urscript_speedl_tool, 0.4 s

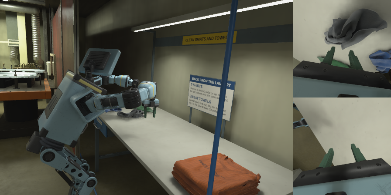R 45 411 1376, 1 100 0, 94 -1 34, 55. L -82 461 1993, 5 99 16, -95 0 31, 44. Base. Camera 1404, 1 20 98, 100 -6 0

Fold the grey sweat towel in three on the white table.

speedl(in_tool([0.000, 0.000, 0.000, 0.00, 0.00, 0.00]), a=5) # right
rq_move(127) # right
speedl(in_tool([-0.003, -0.001, 0.011, 0.00, 0.00, 0.02]), a=5) # left
rq_move(153) # left
set_base([0.001, 0.000, 0.000])
